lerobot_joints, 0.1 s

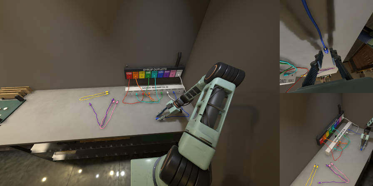R joints 41 58 13 99 25 51 -147, 435 -72 32, -6 63 -77, -100 -9 1, 29. Torso joints 416. Base. Head -4 44. Camera 2 129 756, 72 -5 -69, -7 -100 0
{"j1.pos": 41.0, "j2.pos": 58.4, "j3.pos": 13.4, "j4.pos": 99.5, "j5.pos": 25.0, "j6.pos": 51.2, "j7.pos": -147.2, "grip.pos": 21, "t1.pos": 416.0, "forward.pos": 0.0, "left.pos": 0.0, "turn_left.pos": 0.0, "pan.pos": -4.0, "tilt.pos": 43.9}

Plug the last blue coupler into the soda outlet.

{"j1.pos": 41.0, "j2.pos": 59.0, "j3.pos": 13.5, "j4.pos": 99.3, "j5.pos": 24.9, "j6.pos": 50.5, "j7.pos": -147.4, "grip.pos": 21, "t1.pos": 416.0, "forward.pos": 0.0, "left.pos": 0.0, "turn_left.pos": 0.0, "pan.pos": -3.8, "tilt.pos": 44.1}
